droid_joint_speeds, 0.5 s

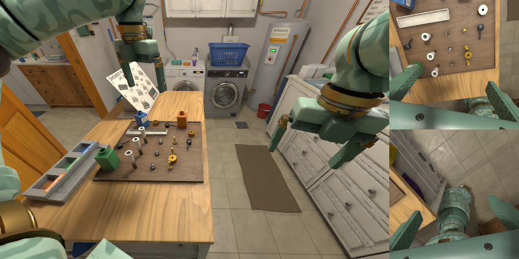R joints 127 32 -98 106 151 -110 108, 432 -115 260, 0 0 -100, 0 -100 0, 110. L joints 142 53 -110 89 164 -133 84, 476 339 336, 0 0 -100, 0 -100 0, 110. Torso joints 303. Base. Head 23 39. Camera 159 34 489, 71 30 -63, 39 -92 0

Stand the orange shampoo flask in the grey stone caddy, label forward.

[0.00, -0.04, 0.00, -0.02, 0.01, 0.00, 0.01, 0.00, -0.01, 0.03, 0.00, -0.01, -0.01, -0.01, -0.02, 0.00, 0.000, -0.001, -0.067, -0.097, 0.00, 0.00]
